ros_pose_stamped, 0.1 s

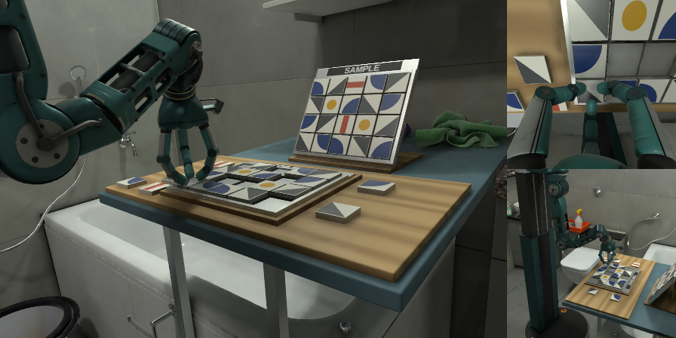R 371 113 48, 2 0 -100, -40 -92 -1, 23, tips 0 -18 151, 16 9 150, -19 11 150. Base. Camera 43 -473 211, 62 75 -24, 75 -65 -8
pose: {position: {x: 0.3711, y: 0.1135, z: 0.0475}, orientation: {x: -0.979, y: 0.202, z: -0.009, w: 0.001}}
gripper: {position: 0.0226}
thumb: {thumb_x: 0.0000, thumb_y: -0.0182, thumb_z: 0.1505}
index: {index_x: 0.0161, index_y: 0.0093, index_z: 0.1503}
middle: {middle_x: -0.0191, middle_y: 0.0110, middle_z: 0.1504}
base: {forward: 0.0000, left: 0.0000, turn_left: 0.000}

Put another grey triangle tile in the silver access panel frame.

pose: {position: {x: 0.3711, y: 0.1135, z: 0.0525}, orientation: {x: -0.979, y: 0.202, z: -0.009, w: 0.001}}
gripper: {position: 0.0248}
thumb: {thumb_x: 0.0000, thumb_y: -0.0188, thumb_z: 0.1513}
index: {index_x: 0.0160, index_y: 0.0092, index_z: 0.1505}
middle: {middle_x: -0.0205, middle_y: 0.0122, middle_z: 0.1511}
